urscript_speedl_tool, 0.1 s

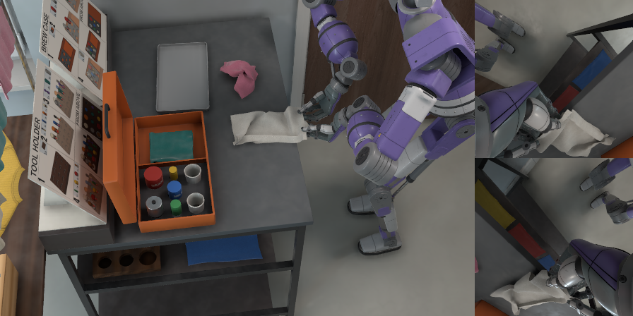R 190 1706 1412, -89 17 -42, 19 98 1, 0, tips 16 38 126, 22 50 125, 4 48 126, -12 47 121. L 198 1706 1333, -97 17 19, -18 -98 -4, 0, tips 14 -38 125, 20 -50 126, 4 -49 126, -13 -47 121. Base. Camera 2507, -1 81 58, 100 2 0

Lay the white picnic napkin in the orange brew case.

speedl(in_tool([0.002, -0.116, -0.020, -0.13, 0.07, 0.15]), a=5) # right
rq_move(254) # right
set_thumb([0.002, 0.022, -0.002]) # right
set_index([-0.006, -0.011, -0.004]) # right
set_middle([0.000, 0.000, 0.000]) # right
set_ring([0.000, 0.000, 0.000]) # right
speedl(in_tool([-0.010, 0.124, -0.025, 0.17, 0.00, -0.09]), a=5) # left
rq_move(255) # left
set_thumb([-0.005, -0.021, -0.004]) # left
set_index([-0.003, 0.020, -0.003]) # left
set_middle([0.000, 0.000, 0.000]) # left
set_ring([0.000, 0.000, 0.000]) # left
set_base([0.000, 0.000, 0.00])
